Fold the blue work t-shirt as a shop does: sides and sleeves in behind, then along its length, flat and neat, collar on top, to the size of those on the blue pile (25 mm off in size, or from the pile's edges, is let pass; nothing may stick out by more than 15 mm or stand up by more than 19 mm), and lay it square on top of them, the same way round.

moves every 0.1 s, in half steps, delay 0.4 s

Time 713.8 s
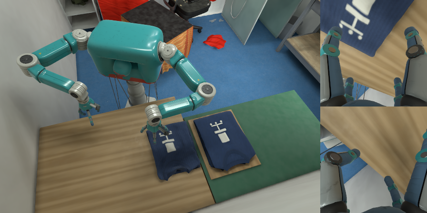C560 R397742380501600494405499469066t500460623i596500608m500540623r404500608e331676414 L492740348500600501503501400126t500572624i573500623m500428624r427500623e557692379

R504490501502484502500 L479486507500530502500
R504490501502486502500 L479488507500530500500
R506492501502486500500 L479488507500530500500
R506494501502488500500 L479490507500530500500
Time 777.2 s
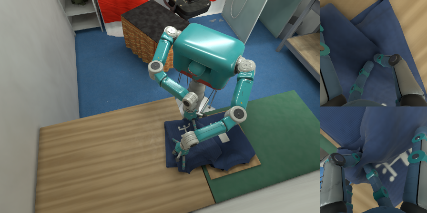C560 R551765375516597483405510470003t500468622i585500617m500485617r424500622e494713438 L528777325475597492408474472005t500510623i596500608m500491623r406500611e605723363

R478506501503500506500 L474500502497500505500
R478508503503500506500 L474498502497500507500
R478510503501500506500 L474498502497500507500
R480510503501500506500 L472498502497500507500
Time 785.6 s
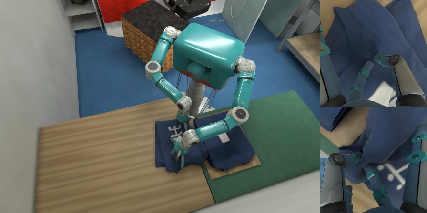C560 R538774376505599486405500470004t500468622i585500617m500485617r424500622e490715439 L525775323468594486410466473006t500510623i596500608m500490623r406500611e607722362

hold
L500498502
L500500502
hold
L500500500
hold
L496498503
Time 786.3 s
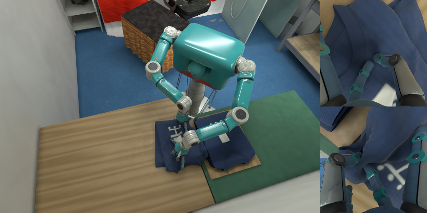C560 R538774376505599486405500470004t500468622i585500617m500485617r424500622e490715439 L525776323468594486410466473006t500510623i596500608m500490623r406500611e607723362

L492498503500500502500
L486498502
L481498505498500502500m500501500
L479498505
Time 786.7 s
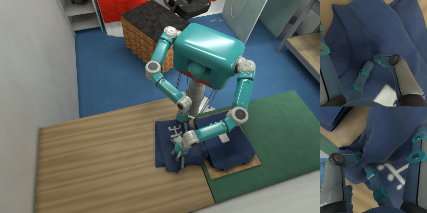C560 R538774376505599486405500470004t500468622i585500617m500485617r424500622e490715439 L525777323468594486410466473006t500510623i596500608m500490623r406500611e607723362

L481498505498500502500
L481498505
L481496505
L481494505498500502500
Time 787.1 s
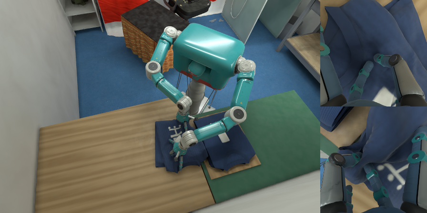C560 R538774376505599486405500470004t500468622i585500617m500485617r424500622e490715439 L522777324467593486411465473006t500510623i596500608m500490623r406500611e604723363

L485494506
L490494503500500502500
hold
hold
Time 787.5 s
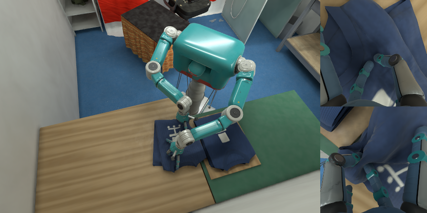C560 R538774376505599486405500470004t500468622i585500617m500485617r424500622e490715439 L517777325466593486411464473005t500510623i596500608m500491623r406500611e599723366

L500498502
hold
hold
Lm500499500
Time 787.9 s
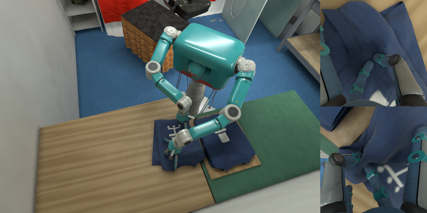C560 R538774376505599486405500470004t500468622i585500617m500485617r424500622e490715439 L515777325465593486411462473005t500510623i596500608m500491623r406500611e598723366

hold
Lt500501500m500497500
L502494502t500510500m500488499
L502488502t500518500m500477499
L504480501500500498500t500524500m500467498
L508470501t500521500m500475500
L514466500501500496500m500487501r497500497
L518466499503498493500m500497501
L522472501505498491500
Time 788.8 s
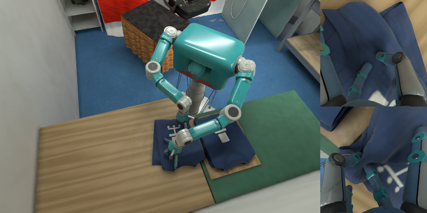C560 R538774376505599486405500470004t500468622i585500617m500485617r424500622e490715439 L515776325465593486411462473022t500518623i596500608m500482622r406500611e598722366

L526478498504496489500t500501500
L532480495504494487500
L535484493506492487500
L541486492506492489500
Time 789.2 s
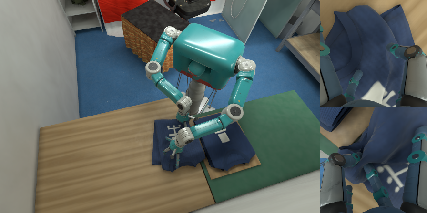C560 R538774376505599486405500470004t500468622i585500617m500485617r424500622e490715439 L518770325468594486410466472066t500539623i596500608m500459623r406500611e599719365

L545486489506494489500
L549488487506494487500
L549488487506494487500
L554490484506494489500
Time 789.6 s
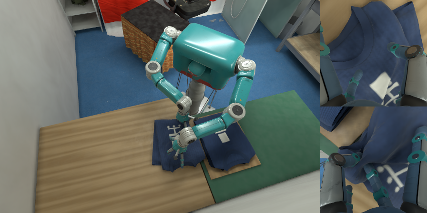C560 R538774376505599486405500470004t500468622i585500617m500485617r424500622e490715439 L524766324477597489409475467066t500540623i596500608m500460623r406500611e600715364

L560492481506492489500
L562494481506492489500
L560494481504494489500
L556494482504496489500
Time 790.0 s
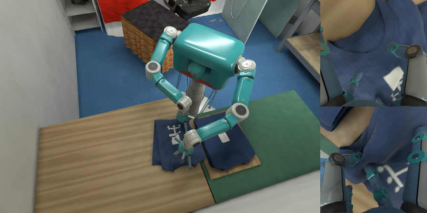C560 R538774376505599486405500470004t500468622i585500617m500485617r424500622e490715439 L535764321487599493409485462066t500540623i596500608m500460623r406500611e604713362

L546496485503496491500
L533498489503496493500
L523498492
L512496498
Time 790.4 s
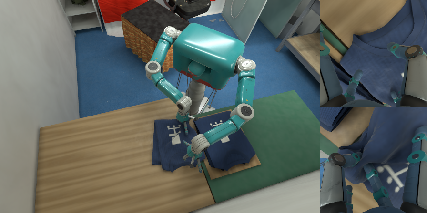C560 R538774376505599486405500470004t500468622i585500617m500485617r424500622e490715439 L548763317495600497410494457066t500540623i596500608m500460623r406500611e610712360

hold
hold
hold
hold
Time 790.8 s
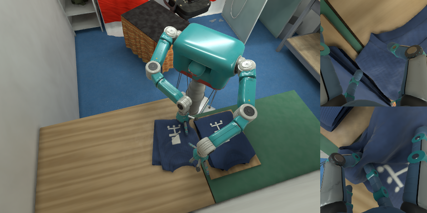C560 R538774376505599486405500470004t500468622i585500617m500485617r424500622e490715439 L556763314500600500411499454066t500540623i596500608m500460623r406500611e613711359

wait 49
L497496505t500497500m500502500r498500498
L489496508t500489500m500510500
L480498515500502500500t500488500m500512500
L471498521498504502500t500488500m500511500
L464498528498506502500t500488500m500511500r497500497
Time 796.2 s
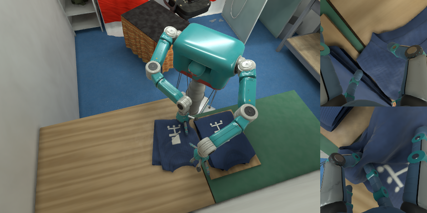C560 R538774376505599486405500470004t500468622i585500617m500485617r424500622e490715439 L556763314500600500411500454065t500539623i596500608m500460623r406500611e613711359

L458498531498506502500t500488500m500511500
L454500531498506502500t500488500m500511500
L456500531499506504500t500489500m500512500
L460502530501506504500t500494500m500511500
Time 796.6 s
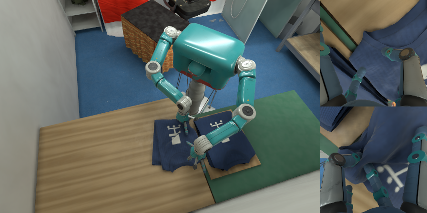C560 R538774376505599486405500470004t500468622i585500617m500485617r424500622e490715439 L551763317499600499410499456041t500526623i596500608m500471623r407500611e611712360

L464502528500506502500t500496498m500505498
L469504525498506502500t500485492i497500503m500519489r498500499
L471506525499506504500t500497498i500500501m500505498r497500497
L475506522499506504500t500490494i497500503m500516491r499500499
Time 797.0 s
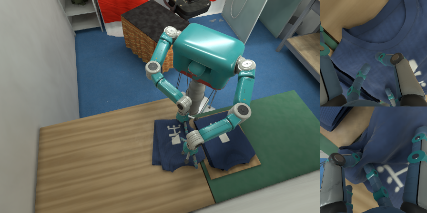C560 R538774376504599486405500470004t500468622i585500617m500485617r424500622e490715439 L540764325496600499408496461012t500511624i596500608m500485623r407500611e604712362

L477508522498506502500t500490493i495500504m500517489r504500504
L481516521500506502500t500495498i493500506m500508496
L486524516500506502500t500503501i494500505m500496502r505500504
L490528514498504502500t500505502i505500496m500494503r496500496
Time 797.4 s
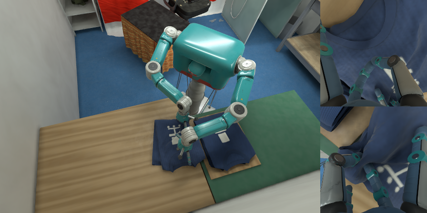C560 R538774376504599486405500470004t500468622i585500617m500485617r424500622e490715439 L534766329494600498407494465000t500505620i596500609m500494620r406500610e602713363

L494526511498504502500t500502501i505500496m500498502r495500496
L497520507t500497499i504500497m500504499r496500496
L499512504t500489494i499500501m500515491r499500499
Lt500485490i496500503m500521484r503500502
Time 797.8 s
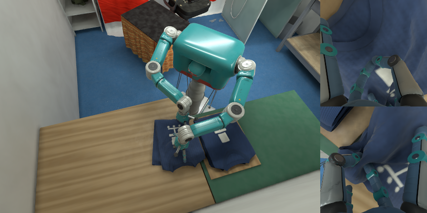C560 R538774376505599486405500470004t500468622i585500617m500485617r424500622e490715439 L530770333493600498405493469000t500506621i589500615m500494620r411500615e599715364

Lt500504502i503500497m500495503r495500496
Lt500505503r495500496
hold
hold
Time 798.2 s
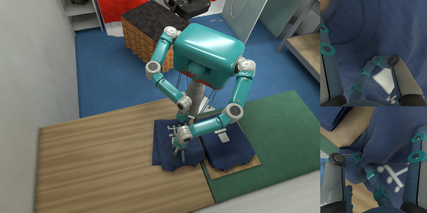C560 R538774376505599486405500470004t500468622i585500617m500485617r424500622e490715439 L529775334492600498405492470000t500505620i593500612m500496620r408500612e599718365

L500498500
L500504500
L500510502
L500514502
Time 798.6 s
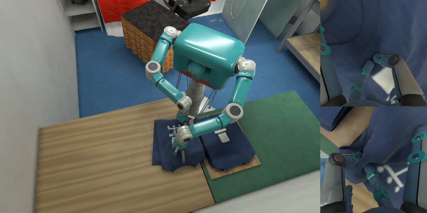C560 R538774376505599486405500470004t500468622i585500617m500485617r424500622e490715439 L529775334492600498405492470004t500509623i596500609m500491623r404500609e599718365

L500512502
L500506502
L500502500
Lm500499501
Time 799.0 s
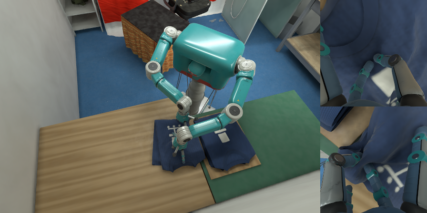C560 R538774376505599486405500470004t500468622i585500617m500485617r424500622e490715439 L529777334492600498405492470005t500509623i596500608m500491623r404500609e599719365

hold
Lm500498501
hold
L500502502
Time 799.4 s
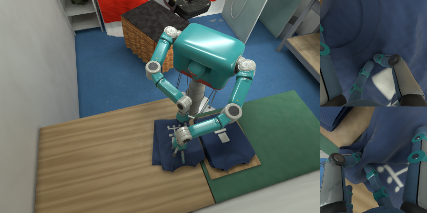C560 R538774376504599486405500470004t500468622i585500617m500485617r424500622e490715439 L529778334492600498405492470004t500509623i596500608m500492622r404500609e598720365

Lm500498502
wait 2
Lm500497502
L502502500500502502500
R500498502502502502500
R500498502502504502500 L498502502500500502500
R498498502500506500500 L494502503498500502500
R496498503500508500500 L488502504499502504500m500496502
R494496503500508498500 L483502507499504504500
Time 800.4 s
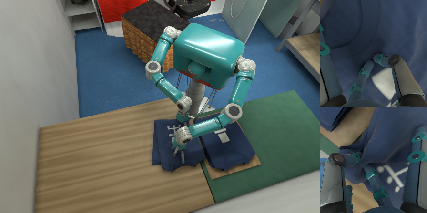C560 R538774376504599487405500470004t500468622i585500617m500485617r424500622e490715439 L529778334492600498405491471004t500509623i596500608m500492623r404500609e598720365

R494496503500510498500 L479502507499504504500
R494498503500514498500e494510503 L477502509499502504500m500497501
R494498503500514500500 L475502510499502506500
R492498503500514498500 L473502510499504506500
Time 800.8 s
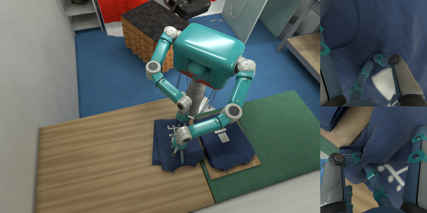C560 R537774376504599487403500475004t500468622i585500617m500485617r424500622e490715439 L527778334490599497405489472005t500509623i596500608m500491623r404500609e598720365

R492496503500514498500 L473502510497504507500
R492498503502514498500 L473502512497504505500m500498501
R494498503502514498500 L475502512497504505500
R492498503500514498500 L475502512499504506500
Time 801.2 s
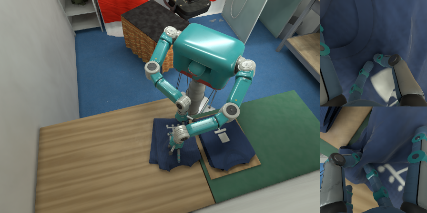C560 R536774377504599487401502484004t500468622i585500617m500485617r424500622e489716440 L522778335486599496404486474006t500509623i596500608m500490623r404500609e595720367

R494498503500514500500 L474500514499504506500
R494498503500514500500 L474500514497504507500m500498502
R492496503500514498500 L476502514497504505500
R493496505500514498500 L476502514499504504500
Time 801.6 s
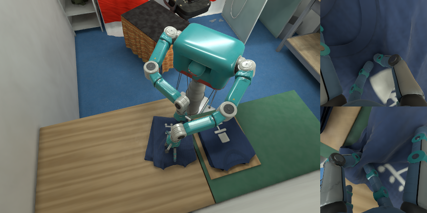C560 R534774377504599487400504495003t500468622i585500617m500485617r424500622e487717441 L516778337483598495404482477006t500509623i596500608m500490623r404500609e592720369

R493498505500514498500 L476502516499504506500
R494498503500514498500 L476500516497504507500
R494498503500516498500 L476500516497504507500
R492498503502516498500 L476500518
